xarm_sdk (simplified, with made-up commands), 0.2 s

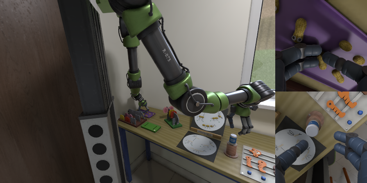R 582 -58 963, 0 0 -100, 5 -100 0, 43, tips 0 -31 146, 12 30 147, -12 30 147. L 145 606 787, 1 0 -100, 96 -28 1, 2, tips 0 10 131, 12 -8 131, -12 -10 132. Base. Camera 61 -604 1381, 3 96 -27, 99 -6 -9
right.set_servo_cartesian([582.4, -57.7, 962.5, 179.9, 0.1, 3.0])
right.set_gripper_position(293)
right.move_thumb(0.0, -30.9, 145.6)
right.move_index(11.5, 29.7, 146.6)
right.move_middle(-11.5, 29.6, 146.6)
left.set_servo_cartesian([144.8, 605.9, 786.8, 179.6, -0.2, 73.5])
left.set_gripper_position(17)
left.move_thumb(0.0, 10.5, 130.6)
left.move_index(11.5, -7.8, 130.9)
left.move_middle(-11.5, -10.4, 131.9)
base.move(0.0, 0.0, 0.0)

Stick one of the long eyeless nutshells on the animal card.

right.set_servo_cartesian([582.5, -57.5, 962.4, 179.9, 0.0, 3.0])
right.move_index(11.5, 29.8, 146.5)
right.move_middle(-11.5, 29.7, 146.5)
left.set_servo_cartesian([144.7, 605.5, 785.8, 179.6, -0.1, 73.5])
left.set_gripper_position(0)
left.move_thumb(0.0, 7.5, 128.6)
left.move_index(11.5, -7.8, 129.9)
left.move_middle(-11.5, -7.4, 129.9)
